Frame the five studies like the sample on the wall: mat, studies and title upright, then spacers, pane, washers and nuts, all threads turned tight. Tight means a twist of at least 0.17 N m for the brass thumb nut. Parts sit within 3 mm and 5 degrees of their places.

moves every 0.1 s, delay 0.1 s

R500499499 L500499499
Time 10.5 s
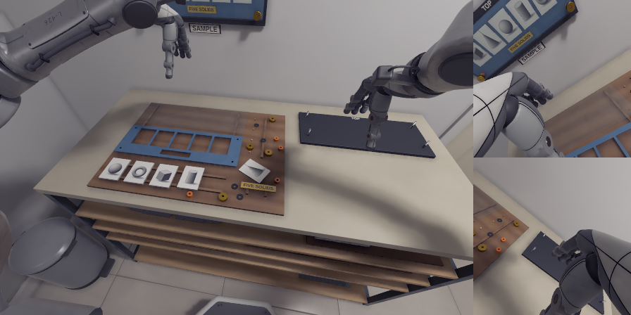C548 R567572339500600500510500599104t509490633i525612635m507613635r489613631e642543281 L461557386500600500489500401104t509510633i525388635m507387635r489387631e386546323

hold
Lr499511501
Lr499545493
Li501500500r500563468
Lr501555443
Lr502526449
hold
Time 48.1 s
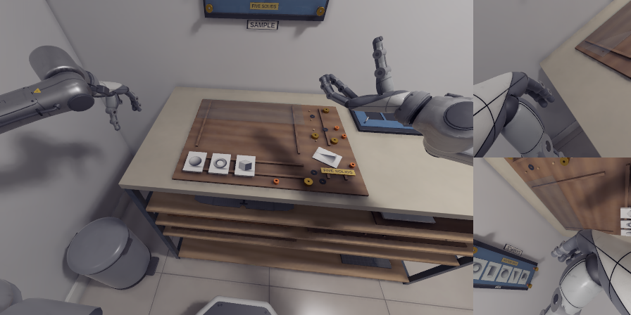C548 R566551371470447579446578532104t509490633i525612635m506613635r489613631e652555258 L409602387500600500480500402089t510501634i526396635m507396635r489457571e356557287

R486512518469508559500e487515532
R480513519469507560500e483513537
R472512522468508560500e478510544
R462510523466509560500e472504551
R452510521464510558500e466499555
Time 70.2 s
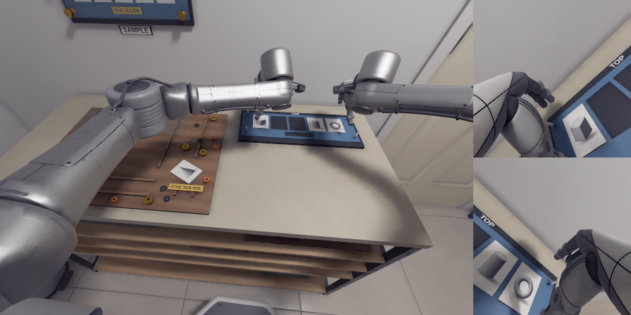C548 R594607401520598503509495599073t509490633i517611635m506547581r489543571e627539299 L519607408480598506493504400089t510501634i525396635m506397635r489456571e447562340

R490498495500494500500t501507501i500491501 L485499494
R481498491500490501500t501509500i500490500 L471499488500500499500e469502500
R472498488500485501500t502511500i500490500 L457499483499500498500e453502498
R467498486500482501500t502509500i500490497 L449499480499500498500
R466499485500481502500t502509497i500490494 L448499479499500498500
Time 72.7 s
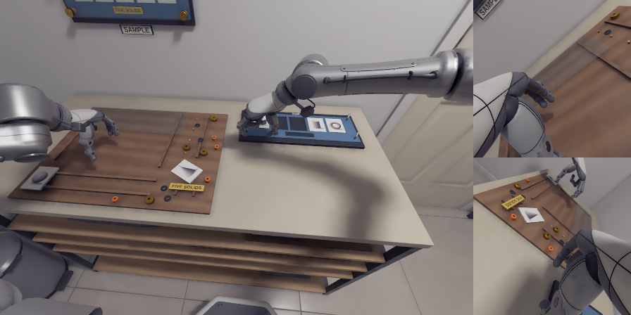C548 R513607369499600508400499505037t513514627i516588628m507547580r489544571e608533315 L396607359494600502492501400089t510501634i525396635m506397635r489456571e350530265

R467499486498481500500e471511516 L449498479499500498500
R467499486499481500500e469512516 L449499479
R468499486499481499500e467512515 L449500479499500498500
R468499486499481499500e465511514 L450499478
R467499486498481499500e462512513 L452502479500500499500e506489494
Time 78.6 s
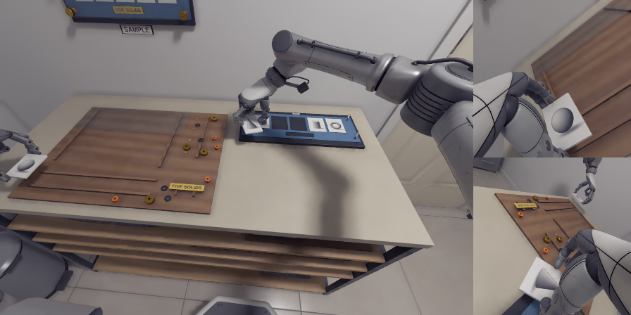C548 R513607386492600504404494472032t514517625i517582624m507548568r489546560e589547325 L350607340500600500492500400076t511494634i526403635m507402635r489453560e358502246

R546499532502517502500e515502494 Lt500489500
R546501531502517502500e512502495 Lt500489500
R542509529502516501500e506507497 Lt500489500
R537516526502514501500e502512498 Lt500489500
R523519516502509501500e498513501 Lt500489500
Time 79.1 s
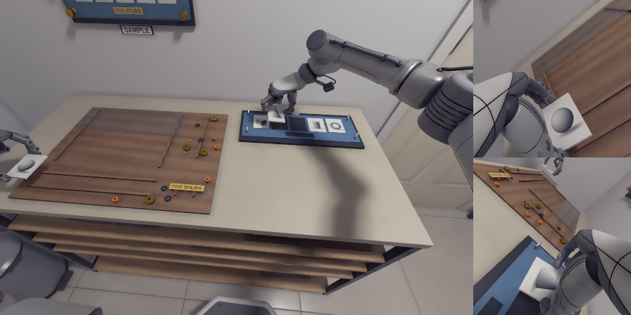C548 R536610404491599509400490502032t514517625i517582624m507548568r489546560e597549322 L350607340500600500492500400076t511494634i526403635m507402635r489453560e358503246

R510519505e497512500 Lt500489500
R502511500 Lt500489500
Lt500489500
Lt500489500
Lt500489500
Lt500489500
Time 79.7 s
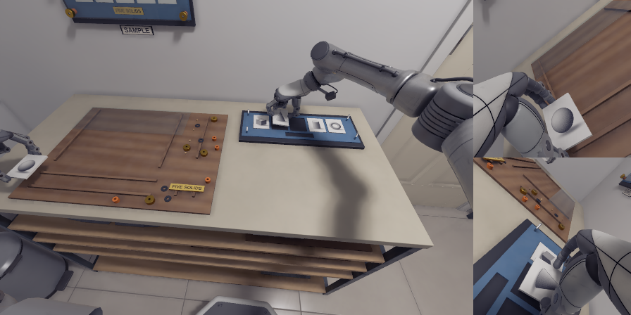C548 R540616407491599511401490507032t514517625i517582624m507548568r489546560e597554321 L350608340500600500492500400076t511494634i526403635m507402635r489453560e358503246

Lt500489500
Lt500489500
Lt500489500
L502498499t500489500
R500499498 L503498499
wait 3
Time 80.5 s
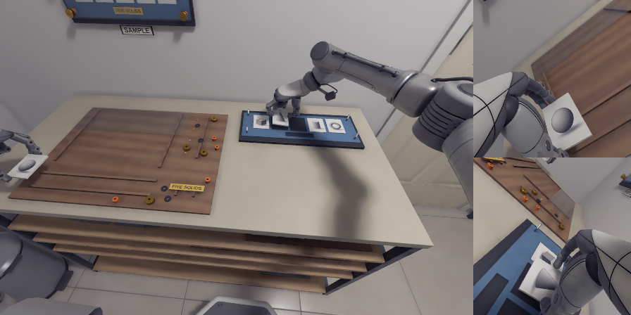C548 R540616407491599511401490507032t514517625i517582624m507548568r489546560e597554321 L350607340500600500492500400076t511494634i526403635m507402635r489453560e358502246

R501502498498501500500
R501505498496501500500
R500507499496500499500
R500507499496500499500
R501507499
R501507498
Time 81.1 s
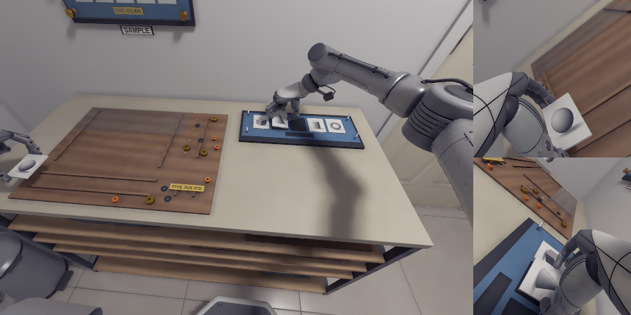C548 R540619406492600505401491509032t514517625i517582624m507548568r489546560e593555323 L350607340500600500492500400076t511494634i526403635m507402635r489453560e358502246

hold
R502501497t501506499i500495499
Rt500502500i500498500
R502500497t500500501i500500501
Rt500499501i501501501
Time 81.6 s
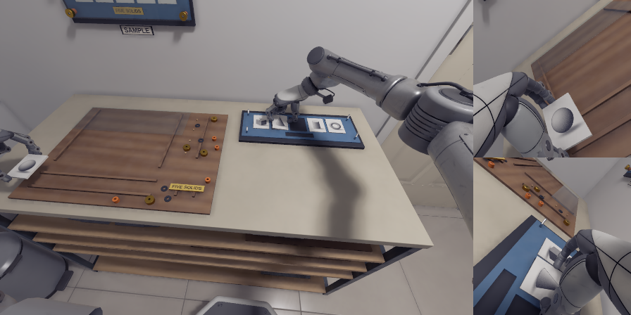C548 R540622406492600504401491509032t514517625i516582624m507548568r489546560e592557323 L350607340500600500492500400076t511494634i526403635m507402635r489453560e358502246

R501498498
R501497498t500498501i500502502
R501497498t499496503i499504504m500499503r500499503
R500497498t499498501i499504503m500499506r500499506
R500498499m500498508r500498508
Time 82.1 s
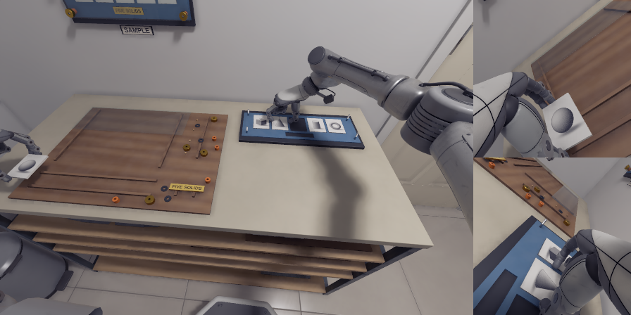C548 R541621406492600504401491509036t513515627i517585627m507548569r489546561e593556322 L350607340500600500492500400076t511494634i526403635m507402635r489453560e358502246

Rm500500507r500499506
Rm500500505r500499505
R500498498m500501503
R501491498m500500502
R500482498500501500500r500500501
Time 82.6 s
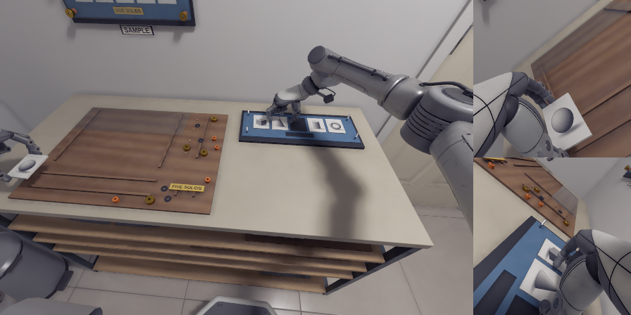C548 R541621406492600504401491509037t513514627i516587629m507547579r489544570e593556322 L350607340500600500492500400076t511494634i526403635m507402635r489453560e358502246

R496471494500503500500m500500501e510481497
R490465488500506500500t500501498i500499498e516475495
R481473480500511500500t501505495i500495495e523474490
R473486473500516499500t502508495i501492495
R469496469499519499500t502510497i501490497
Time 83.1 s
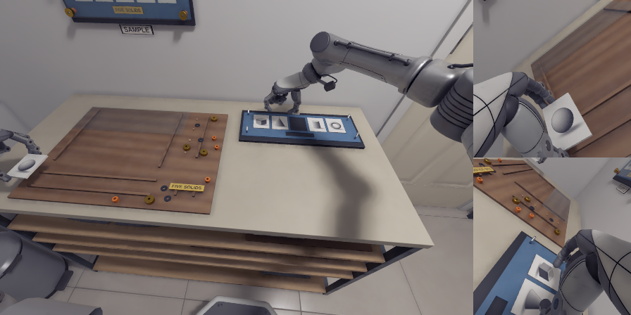C548 R536608401493600505402492518034t514516625i516585626m507547580r489544571e601545319 L350607340500600500492500400076t511494634i526403635m507402635r489453560e359502246

R467498468499519500500t501508499i500496499
R468499469500518501500i500496500
R471499470500517500500t500503500i500496500
R470500469498517500500t498493503i500498500e491481501
R469500468498517501500t500498500e497506503
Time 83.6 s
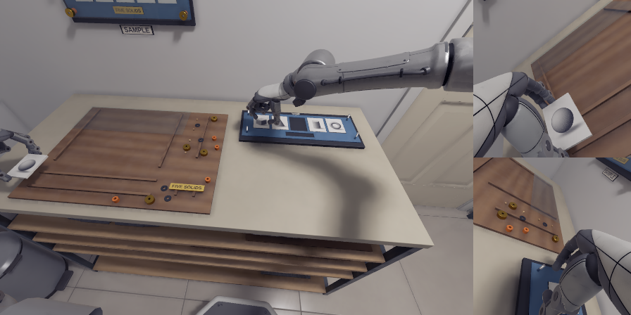C548 R520607386497600506413494549019t516526622i517576624m507547580r489544571e604526316 L350607340500600500492500400076t511494634i526403635m507402635r489453560e358502247

R469501469499518501500t500503499i500499500e500523505
R469499470500519501500t501507497i501497499
R468498470500519500500t500502499i500499500
R467498470499519500500t500501500
R467499470499519500500
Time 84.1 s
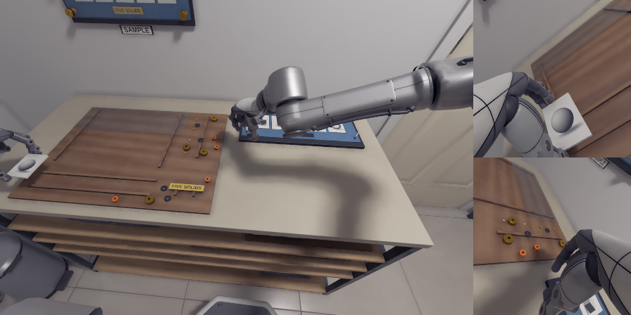C548 R503607370499600505434496575016t516528622i518573623m507547580r489544571e601534319 L350607340500600500492500400076t511494634i526403635m507402635r489453560e358502247

R468499469499518500500e465508515
R469500469499518500500e461503514
R469499469499518500500
R468500469499519500500
R468498469499519500500
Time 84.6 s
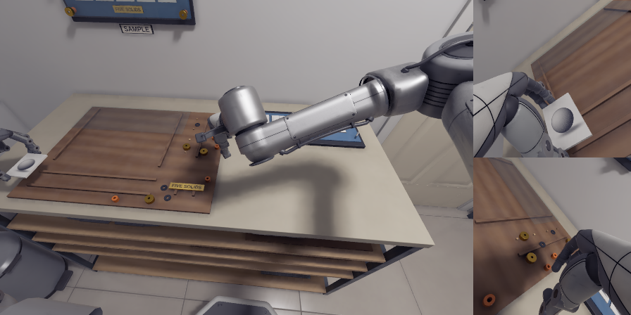C548 R486606354500600503463498593017t516527622i517574623m507547580r489544571e583537326 L350606340500600500492500400076t511494634i526403635m507402635r489453560e359502246

R468500468499518500500
R468500469499518500500e445502505
R469504470499518500500e443505501
R471510471499517500500e448511499
R480516479499512500500e461516497
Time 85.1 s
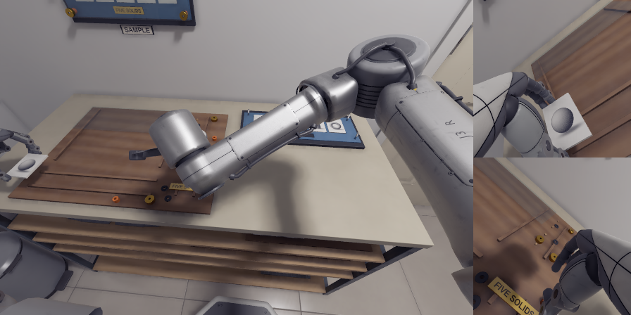C548 R468608338500600501497499600017t516527622i517574624m507547580r489544571e556540329 L351607340500600500492500400076t511494634i526403635m507402635r489453560e359502247

R490516490500506500500e479513498
R498512496
hold
hold
hold
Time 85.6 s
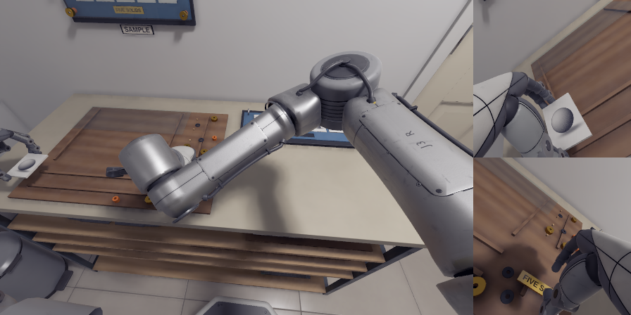C548 R463614332500600500509500600017t516527622i517574624m507547580r489544571e545545328 L351607340500600500492500400076t511494634i526403635m507402635r489453560e359502247

R500505499
R500512498
R500516498
R501517499t500502500i500498500
R501513499t501505500i501495500
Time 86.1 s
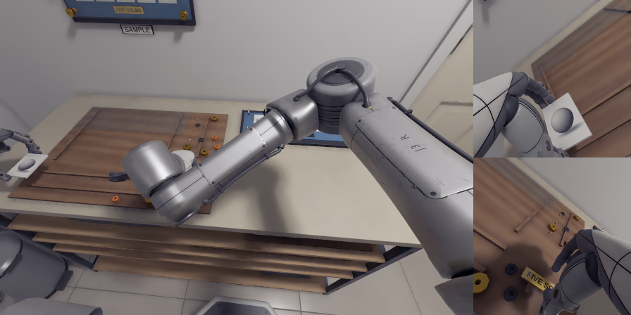C548 R462619332500600500508500600017t516527622i517574624m507547580r489544571e544548328 L351607340500600500492500400076t511494634i526403635m507402635r489453560e359502247

R501507499t501508500i501492500
R501503499t501505500i501495500
Rt501505500i501495500
Rt500502500i500497500
Rt500503499i500497499m500500499r500500499
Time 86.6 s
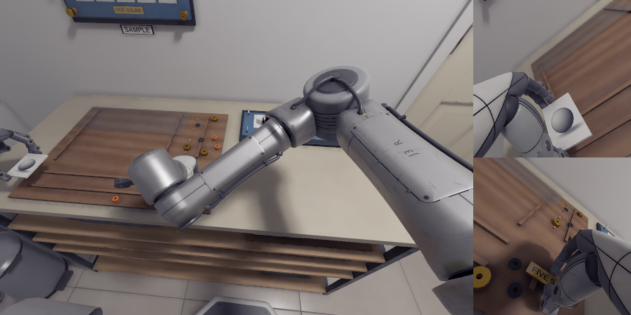C548 R462623332500600500508500600006t517535622i519567624m507547580r489544571e544551328 L351607340500600500492500400076t511494634i526403635m507402635r489453560e359502247

Rt500504499i500496498m500500496r500500497
hold
Rt501505498i501495498m500500497r500500497
Rm500500497r500500497
R501498499t500505499m500500497r500500497 L502499499
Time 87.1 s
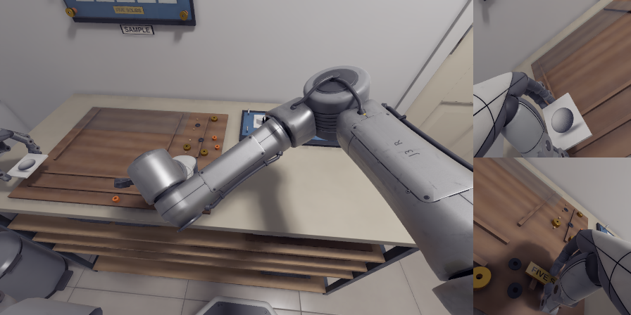C548 R462623332500600500508500600005t517535622i519566623m507547576r489544568e544551328 L351607340500600500492500400076t511494634i526403635m507402635r489453560e359502247

R501492499t500505499m500500497r500500497 L508499502
R501483499t500505499i500496499m500500497r500501497 L517499505
R507471501e508480502 L530499509500500501500e496505502
R514463503t500505498m500501497r500501498e516474502 L541499514501500501500e488521500
R528467508e530477503 L549499517501500501500
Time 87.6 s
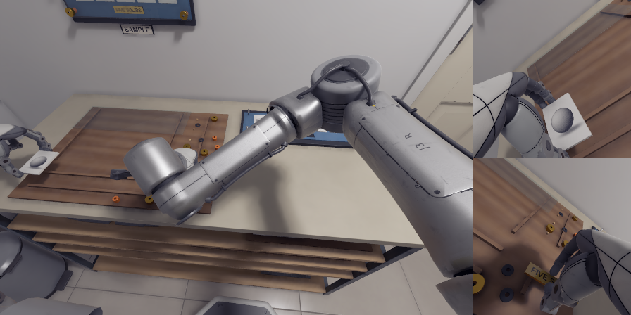C548 R464614332500600500508500600004t517536622i518566624m507547571r489545563e546547329 L359607343499600499492499400076t511494634i526403635m507402635r489453560e359503247

R541478513499499500500e545486502 L552498520
R550489516i501495498r500501499e554491500 L553499518501500501500
R553495516500499500500e554494496 L553499518
R552497514e553495493 L552499518501500501500
R552497513e555496490 L552499517501500501500
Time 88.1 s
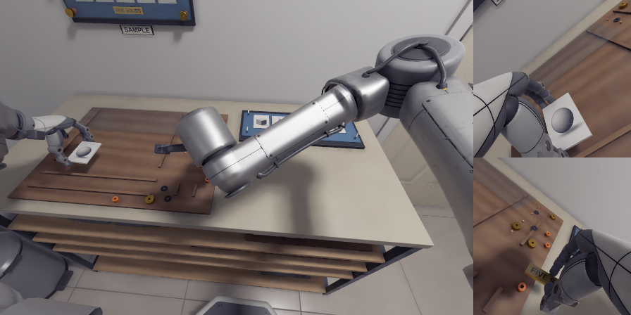C548 R487606340499600500507500600005t517536622i518566624m507548570r489546562e569539329 L386607354497600501492501400076t511494634i526403635m507402635r489453560e352516253

R553497513500499499500e555496486 L553498518501500501500
R554498512e553497482 L553499517501501501500i498506500m501505500
R554498510e553498479 L553500517501501501500
R554497508500500500500e552496475 L553499517501500502500
R554498506500499500500e551495471 L553499516
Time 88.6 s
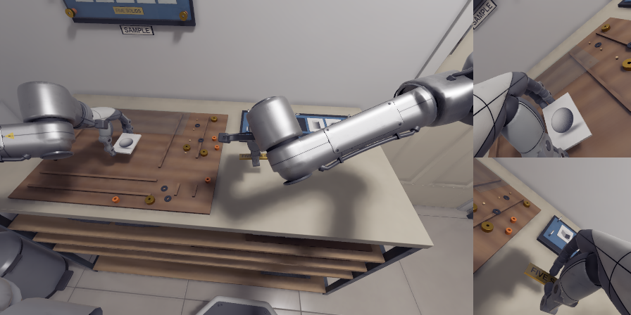C548 R515606346500600500506500600005t517536622i519566624m507548570r489546562e599538320 L413608364495600502492502400076t511494634i525403635m507402635r489453560e351538272

R554498505e549495467 L553499516
R555497503e547495463 L553499516501500501500e529531551
R555497502e545495460 L553499515501500502500e534526551
R555497499500499500500e542494457 L554498515501500502500
R555497497t500505499e540494454 L554499515
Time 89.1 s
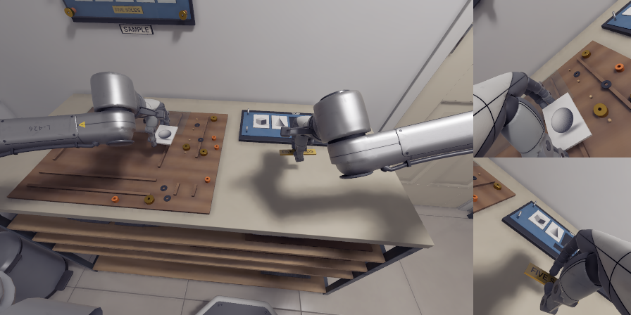C548 R544604349500600500504500600005t517536622i519566624m507548570r489546562e625534302 L441607373492600503492502400076t511494634i525403635m507402636r489453560e363555299

R554497495500499500500e536493452 L553499515501500501500
R553497493t500505499i501494498e530492452 L553499515501500502500
R553497491t500505498e527492450 L553499514
R554497489500499500500t500505498e523492448 L553499514501500501500
R553497487t500505498e519491448 L552499513501500501500
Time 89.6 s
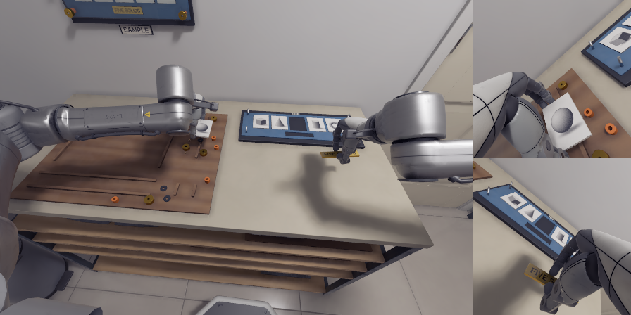C548 R572603346500600500503500600005t517536623i519565624m507548570r489546562e643530275 L469607382490599503492503400076t511494634i525403635m507402636r489453560e386564321

R552497485t500505498e515490449 L553499513501500501500
R551497482t500505498e511490449 L553499513501500501500t501490500i500506501m499504500
R550498480500499499500t500505498e507491451 L552499514501500501500
R548497479t500505498e504490452 L552499513501500501500
R545497478t500505498 L552499513
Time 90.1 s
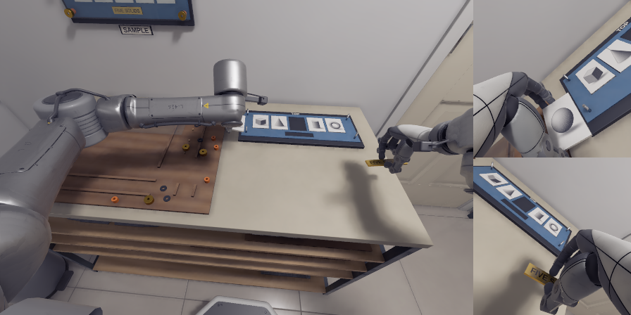C548 R600603337500600500501500600005t517536622i519565624m507548570r489546562e651525246 L497607390487599504493503400076t511494634i525403636m506402636r489453560e413566335

R535497482500500500500t500505498 L552499513502500500500
R522498487t500506498 L551499514502500501500
R511498494t500506498 L551500514e558494503
R503499498t500506498 L552499514501500500500e558492499
R499499499t500505498 L551499514502500500500e562492496
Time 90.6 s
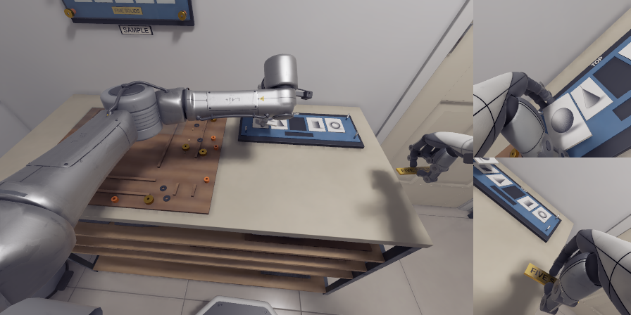C548 R614602331500600500501500600005t517536622i519565624m507548570r489546562e650521230 L526607397485599504493503400076t511494634i525403636m506402636r489453560e443564340

Rt500505498 L551500514502500501500e564492490
Rt500505498 L549504513
Rt500506498 L546510511
Rt500506498 L531515508
Rt500505498 L513516504
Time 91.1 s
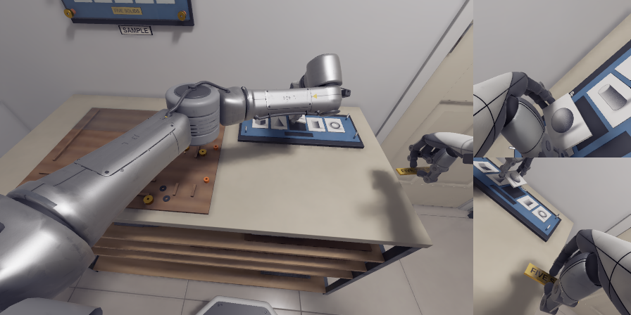C548 R613602331500600500501500600005t517536622i519565624m507548570r489546562e650521230 L552610404482598505493504400076t511494634i525403636m506402636r489453560e477561334

R498498499500499500500t500505498 L501511502
Rt500505498 L498504501501500500500
Rt500505498 L498500499501500500500
Rt500505499
R499499499t500505499
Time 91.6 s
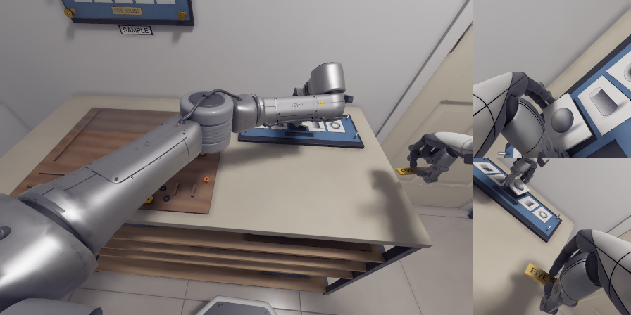C548 R613602331500600500500500600005t517536622i519565624m507548570r489546562e650521230 L554614405482598506493505400076t511494634i525403636m506402636r489453560e483563331

Rt500505499 Lt500490500i500506500m500505500
Rt500506498i501495497 Lt500490500
Rt500506498 Lt500490500
Rt500506498 L498499499t500489500
R497499500t500506498 L497499499t500489500m500504500
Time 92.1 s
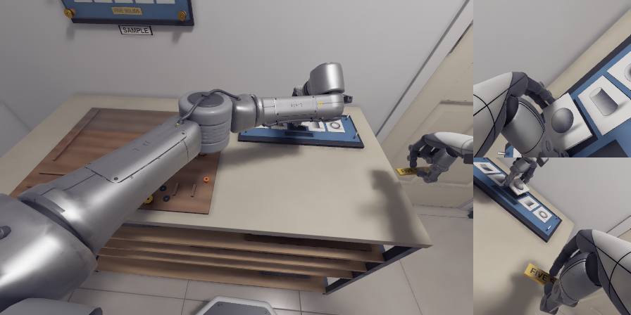C548 R613602331500600500500500600005t517536623i519565624m507548570r489546562e650521230 L554614405483598506493505400076t511495634i525403636m507402636r489453560e483563331

Rt499506498 Lt500489500
Rt499506498 Lt500489500
Rt499506498 Lt500489500
Rt499506498 Lt500489500
Rt499506498 L498499499t500489500
Rt499506498 L497502499t500489500
Rt499506498 L497505500t500489500
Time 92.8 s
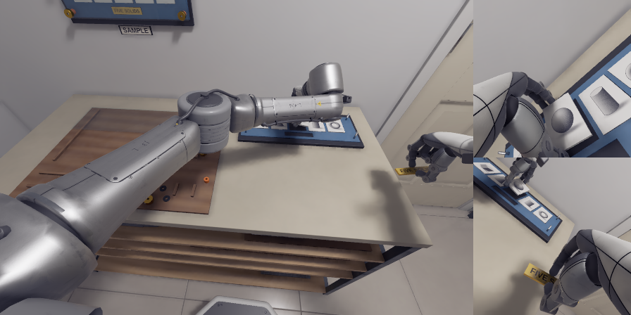C548 R613602331500600500500500600005t517536623i519565624m507548570r489546562e650521230 L553615405483598506493505400076t511495634i525403636m507402636r489453560e482563331

Rt499506498 L497506501500500501500t500489500
Rt499506498 L497506500t500489500
Rt499506498 L498507499t500489500
Rt499506498 L498507499t500489500
Rt499506498 L499504498t500489500
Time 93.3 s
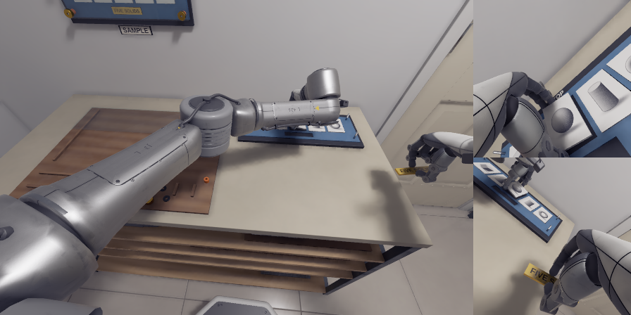C548 R613602331500600500500500600005t517536623i519565624m507548570r489546562e650521230 L553619406482598506493505400076t511495634i525403636m507402636r489453560e483565330

Rt499506498 L500501497t500493500i500504500m500503500
Rt499506498 L500499497t500498500i500501500m500501500
Rt499506498 L500499497t500501500i500499500m500499500
Rt499506498
Rt499506498 Lt500501500i500499500m500499500
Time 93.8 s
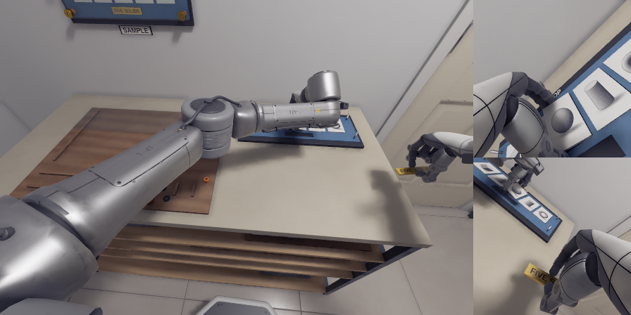C548 R613602331500600500500500600005t517536623i519565624m507548570r489546562e650521230 L553620405482598506493505400078t511496634i526402635m507401636r489453560e483566330

Rt499506498 Lt500501500i500499500m500499500
Rt499506498 Lt499504500i500496500m500496500
Rt499506498 Lt499505500i500495500m500495500r500502504
Rt499506498 Lm500497500r500503507
Rt499506498 Lr500503507
Rt499506498 Lr500501506
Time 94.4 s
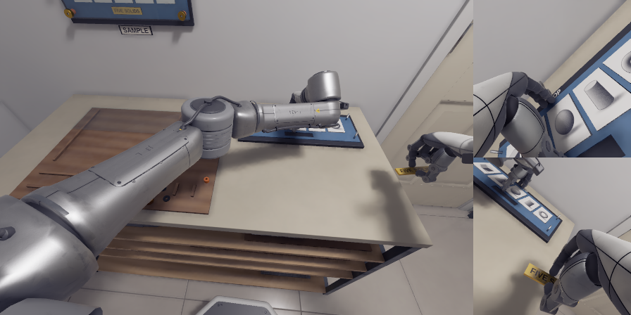C548 R613602331500600500500500600005t517536623i519565624m507548570r489546562e650521230 L553620405482598506493505400088t510501634i526397635m507396636r489455564e483566330

R497499500t499506498 L499497499r500500504
R492499506t499506498 L499490499r500500503
R485499514500501500500t499506498 L496480498
R474500525t499506498 L487470497e483484511
R465501533500502499500t499506498 L475468496499500499500
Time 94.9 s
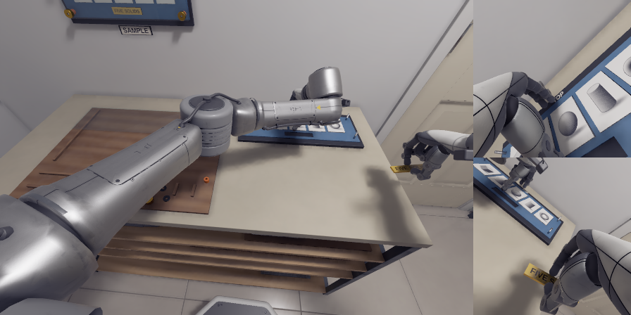C548 R610602334499600500500500600005t517536623i519565624m507548570r489546562e650522235 L553616405482598506493505400089t510502634i526396635m507397636r489456571e482564331

R460502537t499506498i500495498 L459477494498501498500
R459502538501502499500t499506498 L448489493498502498500
R459501538t500506498e485510560 L444495492499502498500e438505513
R460501538501501499500t499506498i501495498 L444496491499501498500e439505507
R460501538501502499500t499506498 L444496491498501498500e442504503
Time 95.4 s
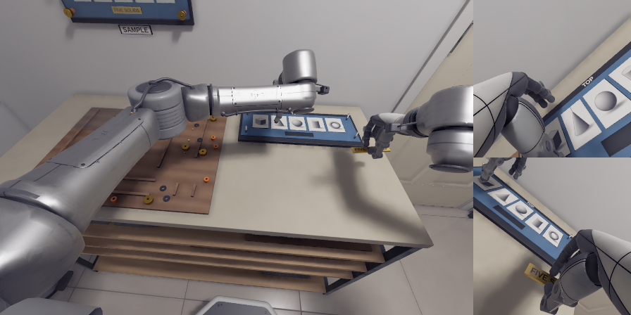C548 R590604353501600499503501600005t517536623i518565624m507548570r489546562e647528264 L533606402485599506491505401089t510502634i526396635m507397636r489456571e454562339

R460502537t499506498 L444498491498501499500e444504499
R460502538500502499500t499506498 L444498491498502499500e444503495
R461502538t499506498 L444497492498502498500e445502492
R460502538501501499500t499506498 L444497492498501498500e447501489
R462507536501502499500t499506498 L444498491498501498500e447501485
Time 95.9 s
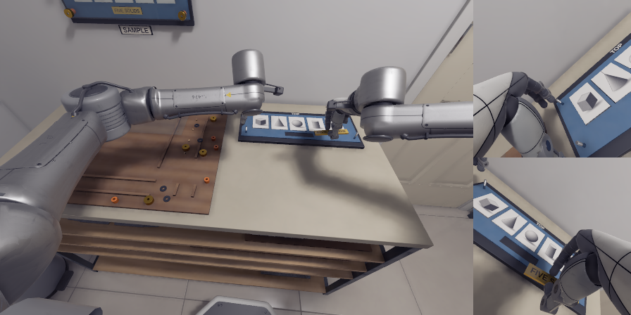C548 R570606374502600499506501600005t517536623i519566624m507548570r489546562e633532292 L504605398489599505488504401089t510502634i526396635m507397636r489456571e423564338

R466516533t499506498 L444498491498502498500e448500482
R473523526t499506498 L444498492498502498500e449498479
R485523513t499506498 L445498492e452496477
R495517504t499506498 L446496492499501498500e453493474
R501509499t499506498 L446496491499502498500
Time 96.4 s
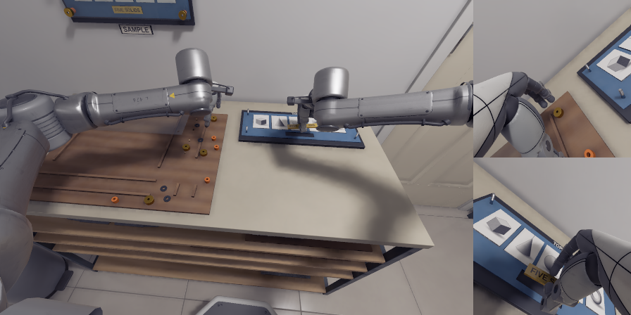C548 R554615389503600499508501600005t517536623i519566624m507548570r489546562e618540308 L475604394493600503486502401089t510502634i526396635m507397636r489456571e395563327

Rt499506498 L445497491499502498500
Rt499506498 L445498491498501498500
Rt499506498 L446497492498501498500
Rt499506498 L447497492
Rt499506498 L446497492499501499500e470482466
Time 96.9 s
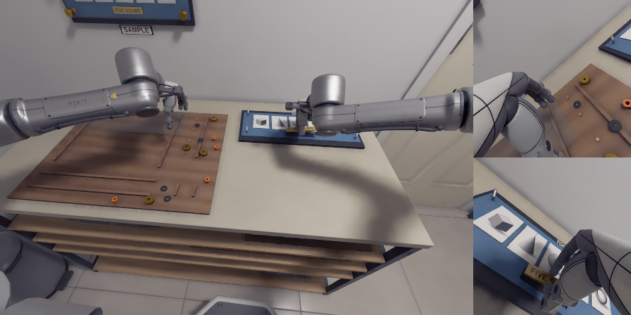C548 R554618390503600499508500600005t517536623i519566624m507548570r489546562e618542309 L447603389497600501483501402089t510502634i526396635m507397636r489456571e372558310

Rt499506498 L448497492499502498500e473478466
Rt499506498 L453497493499502498500e479483471
Rt499506498 L465498494e486489479
Rt499506498 L479497497500500499500
Rt499506498 L491499498
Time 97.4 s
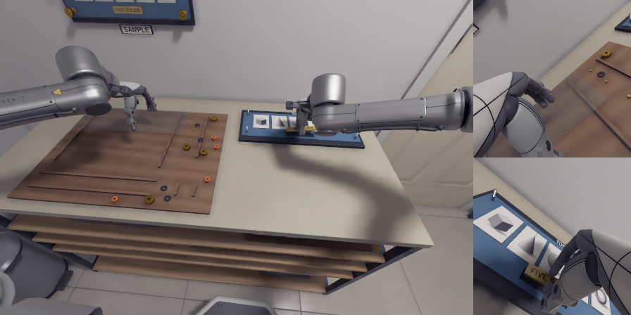C548 R554617390503600499508500600005t517536623i519566624m507548570r489546562e618542309 L422602386500600500480500402089t510502634i526396635m507397636r489456571e359548292

R501500499t499506498
Rt499506498
Rt499506498
Rt499506498
Rt499506498
R502498499t499506498 L502499499
Rt499506498 L503499499
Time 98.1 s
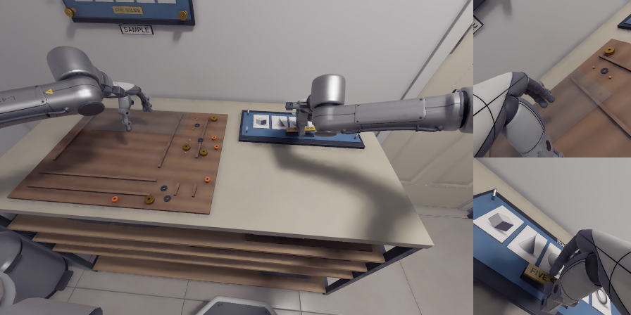C548 R554618390503600499508500600005t517536623i519566624m507548570r489546562e618542309 L419602386500600500480500402089t510502634i526396635m507397636r489456571e358547291

R502499499t499506498
Rt499506498
Rt499506498
Rt499506498
R500500498500501500500t499506498
R500503498t499506498
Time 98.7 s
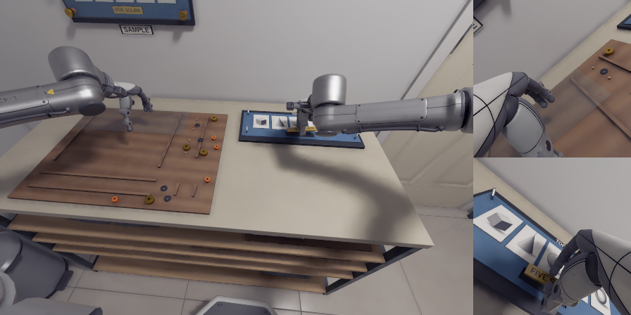C548 R555618390503600499508500600005t517536623i519566624m507548570r489546562e618542308 L420602386500600500480500402089t510502634i526396635m507397636r489456571e358547291

R501505498501502500500t499506498
R501505498501502500500t499506498
R501505498t499506498
R501506499t499506498
R500507499t499503499i500497499
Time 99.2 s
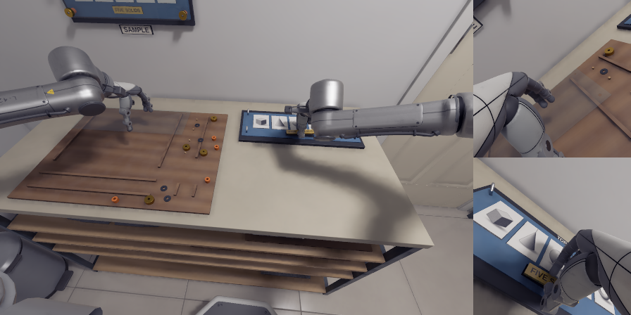C548 R555621389503600500511500599005t517536623i519566624m507548570r489546562e618544309 L419602386500600500480500402089t510502634i526396635m507397636r489456571e358547291

R499506499t500499500i500499500
Ri500501500
R500500499t500499500
Rt500498500i500503500m500500501r500500501
Rt499495500i499505500m500499505r500498505
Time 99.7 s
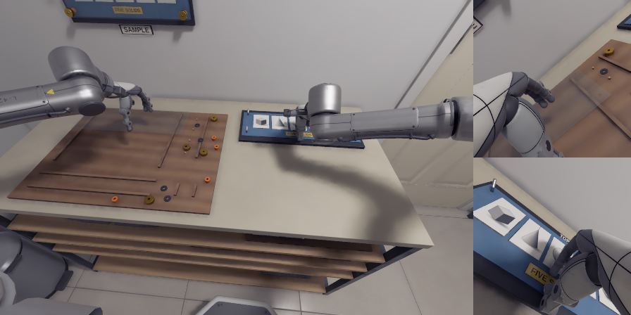C548 R554623389503600500511500599006t517535623i518566624m507548570r489546562e617546309 L420602386500600500480500402089t510502634i526396635m507397636r489456571e358547291

Rm500499508r500498507
Rm500499508r500498507
hold
Rr500500503
Rm500500502
R500496499
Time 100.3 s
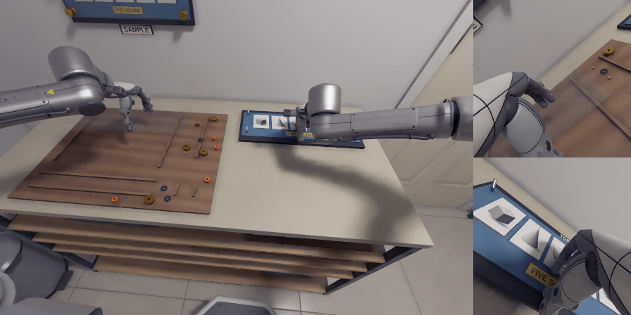C548 R554623389503600500511500599012t516530623i518571624m507547579r489543570e617546309 L419602386500600500480500402089t510502634i526396635m507397636r489456571e358547291

R498489498
R488488495
R471493490500499502500
R465501489e485504513
R473507491500499502500e487506511
